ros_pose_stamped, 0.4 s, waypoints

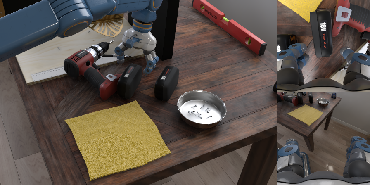R 393 -34 947, 34 81 -49, 94 -33 10, 115, tips 0 -72 116, 15 70 117, -15 70 117. L 356 638 849, -7 -23 -97, -100 8 5, 75, tips 0 50 115, 15 -48 117, -16 -48 117. Camera 642 -267 1546, -21 72 -66, 95 32 4
right_pose: {position: {x: 0.3926, y: -0.0343, z: 0.9468}, orientation: {x: -0.689, y: -0.518, z: -0.437, w: 0.257}}
right_gripper: {position: 0.1146}
right_thumb: {thumb_x: 0.0000, thumb_y: -0.0716, thumb_z: 0.1158}
right_index: {index_x: 0.0153, index_y: 0.0704, index_z: 0.1174}
right_middle: {middle_x: -0.0153, middle_y: 0.0704, middle_z: 0.1174}
left_pose: {position: {x: 0.3560, y: 0.6378, z: 0.8485}, orientation: {x: 0.677, y: -0.726, z: 0.060, w: 0.104}}
left_gripper: {position: 0.0749}
left_thumb: {thumb_x: 0.0000, thumb_y: 0.0495, thumb_z: 0.1154}
left_index: {index_x: 0.0154, index_y: -0.0480, index_z: 0.1174}
left_middle: {middle_x: -0.0156, middle_y: -0.0480, middle_z: 0.1174}

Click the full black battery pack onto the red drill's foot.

right_pose: {position: {x: 0.3926, y: -0.0344, z: 0.9468}, orientation: {x: -0.689, y: -0.518, z: -0.437, w: 0.256}}
left_pose: {position: {x: 0.3457, y: 0.6268, z: 0.8651}, orientation: {x: 0.572, y: -0.812, z: 0.051, w: 0.103}}
left_gripper: {position: 0.0796}
left_thumb: {thumb_x: 0.0000, thumb_y: 0.0516, thumb_z: 0.1153}
left_index: {index_x: 0.0154, index_y: -0.0507, index_z: 0.1172}
left_middle: {middle_x: -0.0156, middle_y: -0.0507, middle_z: 0.1172}
